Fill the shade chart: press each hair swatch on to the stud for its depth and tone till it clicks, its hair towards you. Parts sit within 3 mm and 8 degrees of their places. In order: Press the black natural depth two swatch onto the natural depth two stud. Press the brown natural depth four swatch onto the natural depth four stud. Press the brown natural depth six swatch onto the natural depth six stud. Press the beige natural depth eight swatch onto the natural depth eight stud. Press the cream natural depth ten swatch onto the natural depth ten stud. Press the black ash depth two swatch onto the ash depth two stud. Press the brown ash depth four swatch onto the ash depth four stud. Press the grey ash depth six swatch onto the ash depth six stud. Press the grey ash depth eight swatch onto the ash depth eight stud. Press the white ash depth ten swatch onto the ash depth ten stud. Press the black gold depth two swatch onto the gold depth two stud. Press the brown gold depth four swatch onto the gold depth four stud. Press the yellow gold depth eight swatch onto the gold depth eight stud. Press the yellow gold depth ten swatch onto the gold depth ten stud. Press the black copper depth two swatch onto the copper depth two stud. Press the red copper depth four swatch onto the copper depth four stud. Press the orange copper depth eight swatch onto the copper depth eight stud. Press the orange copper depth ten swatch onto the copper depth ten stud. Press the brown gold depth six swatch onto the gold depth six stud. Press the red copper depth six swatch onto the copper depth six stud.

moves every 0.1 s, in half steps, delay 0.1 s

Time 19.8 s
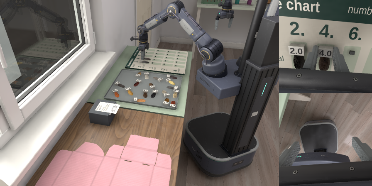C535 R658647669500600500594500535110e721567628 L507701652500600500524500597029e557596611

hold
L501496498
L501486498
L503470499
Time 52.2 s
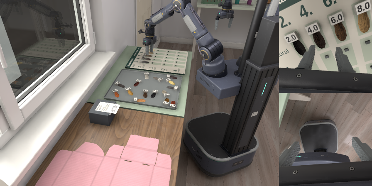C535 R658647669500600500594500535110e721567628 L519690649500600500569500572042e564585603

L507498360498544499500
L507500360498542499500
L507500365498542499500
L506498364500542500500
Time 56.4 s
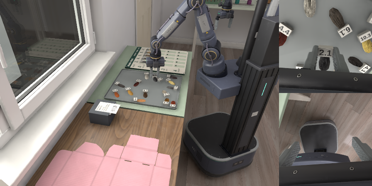C535 R658647669500600500594500535110e721567628 L525690568500600499599500514029e574571565

L502498633503428499500
L503498631502428501500
L504500633502428501500
L504504633500428500500
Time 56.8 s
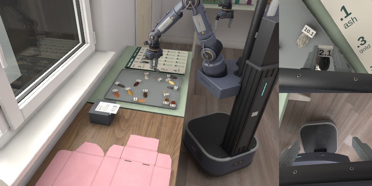C535 R657647669500600500594500535110e721567628 L525690597500600499579501562029e571573573

L502508628500430500500
L504514612502440501500
L504520590502452501500
L503518555502468501500
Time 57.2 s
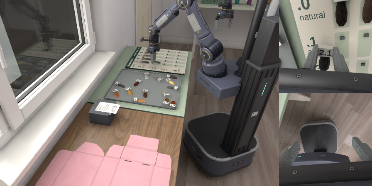C535 R657647669500600500594500535110e721567628 L525692624500600499540501592029e567577590

L501510524502484501500e501510529
L501504509
hold
hold
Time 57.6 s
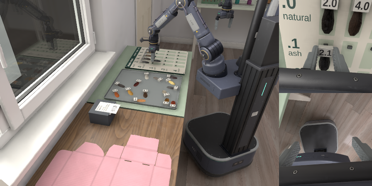C535 R658647669500600500594500535110e721567628 L525695633500600500525500597029e567580597

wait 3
L501496498
hold
hold
L503498499
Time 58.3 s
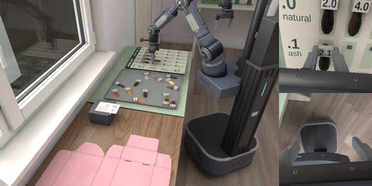C535 R658647669500600500594500535110e721567628 L525695633500600500525500597029e567580597

hold
L503500499
L503510499
L503520499
L501520498
L501518498
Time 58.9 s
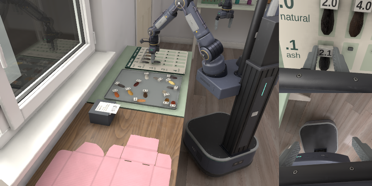C535 R658647669500600500594500535110e721567628 L526698633500600500525500597029e566581598

L501516498
L503514499
hold
hold
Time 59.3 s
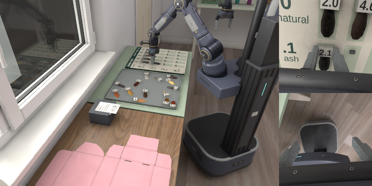C535 R658647669500600500594500535110e721567628 L525701633500600500525500597029e565583600

L503502499500500500514
L503500499500500500513
hold
L503498499
L503486499
L502470496
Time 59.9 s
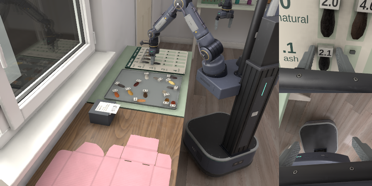C535 R658647669500600500594500535110e721567628 L525701633500600500525500597042e565583600

L503454493500494500500
L506446485500486500500
L515460469500470500500
L521480448500448500500
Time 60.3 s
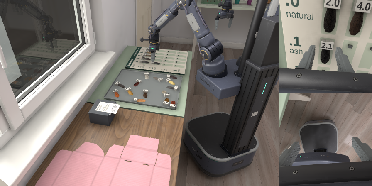C535 R658647669500600500594500535110e721567628 L526693631500600500520500598042e568578595

L528494427500428500500
L533498414500416500500
L536498407500408500500
L537498409500410500500
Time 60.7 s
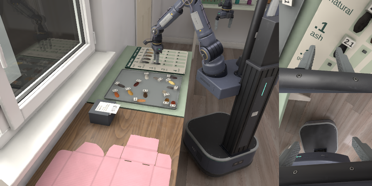C535 R658647669500600500594500535110e721567628 L531690616500600500470500595042e574573587

L538498407500410500500
L537498405500406500500
L535500408500408500500
L535500408498408499500
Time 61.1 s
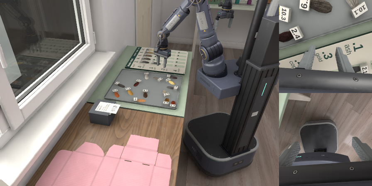C535 R658647669500600500594500535110e721567628 L539690596500600500416499554042e580568574

L536498407498408499500
L535498408500410500500
L536500407500408500500
L536500407498406499500
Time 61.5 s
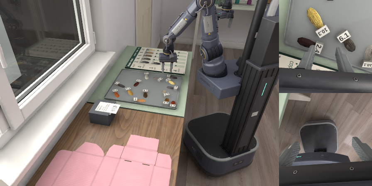C535 R658647669500600500594500535110e721567628 L547690576500600501401500487042e587568553

L536500407498406499500
L535500408498410499500
L531504420498422499500e532490513
L524508436498436499500e506486537
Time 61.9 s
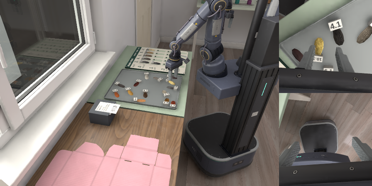C535 R658647668500600500594500535110e721567628 L555691557500600501431501427042e598568543

L515508458497460501500e494490532
L507506477497480501500
L504502491500492500500
hold
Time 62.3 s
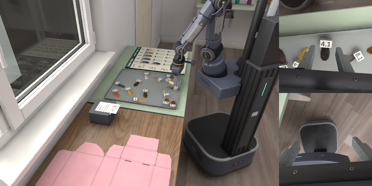C535 R658647669500600500594500535110e721567628 L558692547500600500459500409042e599566548

hold
hold
hold
L500500500
hold
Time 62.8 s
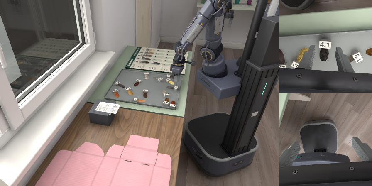C535 R658647669500600500594500535110e721567628 L558692547500600500460500408042e599566548

hold
hold
L499514502
L498526504
L500530504501500498500
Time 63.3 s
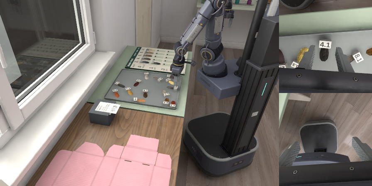C535 R658647668500600500594500535110e721567628 L558693547500600500460500408042e596567549

L500522500500500500500e441504565
L499518497e438508585
L502522496e436516573
L501524498
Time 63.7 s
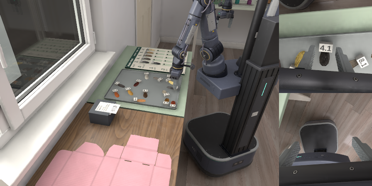C535 R658647669500600500594500535110e721567628 L558699547500600500460500408042e582568563

L501518498500500500480
L500508500
hold
hold
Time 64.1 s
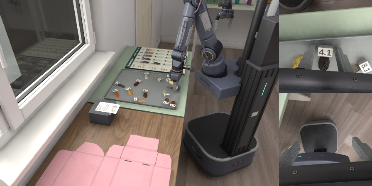C535 R658647669500600500594500535110e721567628 L558703547501600500460500408042e574571569

hold
hold
L501492498
L500476500
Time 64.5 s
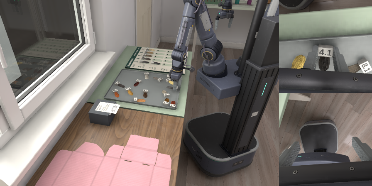C535 R658647669500600500594500535110e721567628 L558703547500600500460500408029e574571569

L505470504503502499490e569476442
L504470506e578480419
L499468502499504502500e573486432
L498466499497504501500
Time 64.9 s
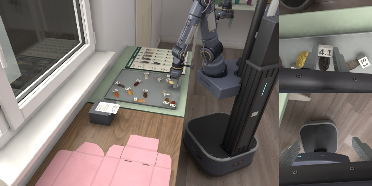C535 R658647669500600500594500535110e721567628 L558698548501600502459502409029e587567558

L500468506498508499500
L492476529500526500500
L484484556500548500500
L476492581500570500500
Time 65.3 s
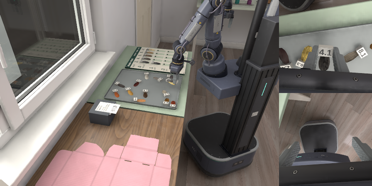C535 R658647668500600500594500535110e721567628 L557691551500600500450500413029e598566551

L473498599500584500500
L470500606502592501500
L470498606502592501500
L471498609502594501500
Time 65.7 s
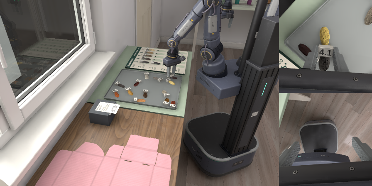C535 R658647669500600500594500535110e721567628 L551690570500600499410500456029e591567554

L472500607503592499500
L469500608503592499500
L469498608500592500500
L470498605500590500500
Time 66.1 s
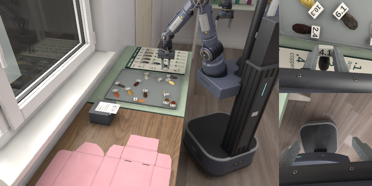C535 R658647669500600500594500535110e721567628 L544690594500600500403500525029e580568567

L470500605502590501500
L469500608503594499500
L470498606502594501500
L470502605502592501500
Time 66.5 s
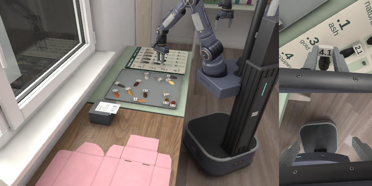C535 R658647669500600500594500535110e721567628 L537690618500600499442501581029e572573581

L472506601500588500500
L474514591500578500500
L480522572502562501500
L486520544502542501500
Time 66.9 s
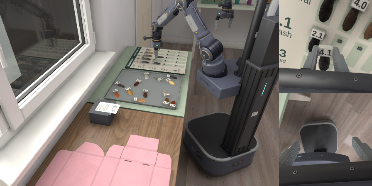C535 R658647669500600500594500535110e721567628 L531692640500600499503501600029e565580594

L494510521502522501500
L499502508
L502500501500502500500
hold
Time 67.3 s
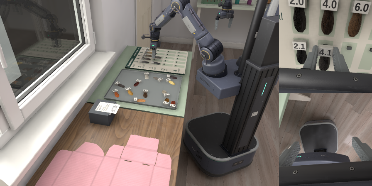C535 R658647669500600500594500535110e721567628 L528695647500600500524500597029e561584598

L501498498
hold
L502508496
L503518497500498500500
L503522497
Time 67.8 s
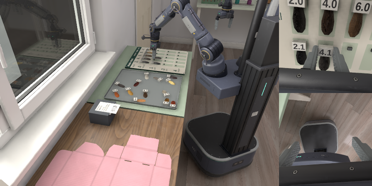C535 R658647669500600500594500535110e721567628 L529697647500600500524500597029e561585599

L503518499
L503514499
L501512498
L501508498
